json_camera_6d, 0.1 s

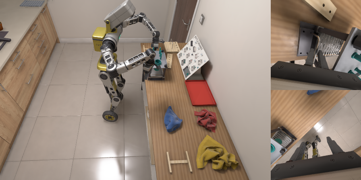R 101 -120 1369, -3 65 76, -46 66 -59, 72. L 206 -376 1822, -2 91 41, 4 41 -91, 15. Base. Camera 1238, 3 -65 -76
{"right": {"position": [0.101, -0.120, 1.369], "rotation": [0.885, 0.370, -0.283, -0.465, 0.661, -0.589], "gripper": 0.072}, "left": {"position": [0.206, -0.376, 1.822], "rotation": [0.999, 0.006, 0.041, 0.035, 0.412, -0.911], "gripper": 0.015}, "base": [0.000, 0.000, 0.000]}

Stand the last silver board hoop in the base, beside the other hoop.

{"right": {"position": [0.101, -0.120, 1.369], "rotation": [0.885, 0.370, -0.283, -0.465, 0.661, -0.589], "gripper": 0.072}, "left": {"position": [0.206, -0.396, 1.814], "rotation": [0.999, 0.005, 0.041, 0.035, 0.412, -0.910], "gripper": 0.015}, "base": [0.000, 0.000, 0.000]}
